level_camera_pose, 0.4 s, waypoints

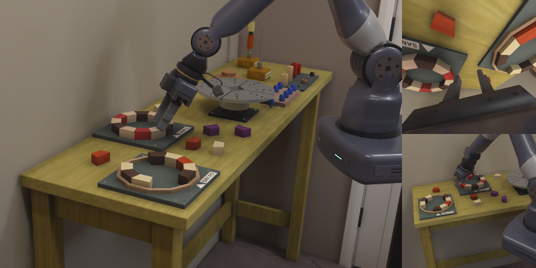R -75 475 1330, -46 88 -12, 27 0 -96, 40. Base. Camera 552, 2 35 94, 100 -5 0
R481619582454588488527500404040 B500500500

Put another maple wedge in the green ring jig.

R480620618459589478549501413040
